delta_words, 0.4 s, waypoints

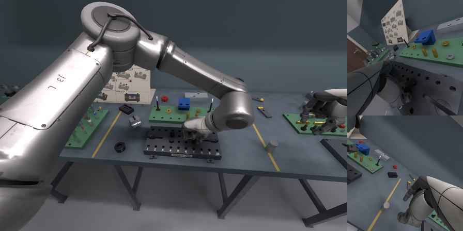R 412 279 287, 0 100 0, 9 0 100, 20, tips 14 25 134, 17 75 135, 7 47 80, -11 43 71. L 79 414 339, 0 100 1, 82 0 -57, 6, tips 16 -35 134, 17 -65 136, 7 -49 68, -11 -46 60. Base. Head 5 40. Camera 464, 0 65 76, 100 0 0

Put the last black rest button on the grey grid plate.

Rt500501500i500500500m499500500r500500500 L down 4 near 1 tipaway 0 close 6t500487496i502514495m500501500r500501501
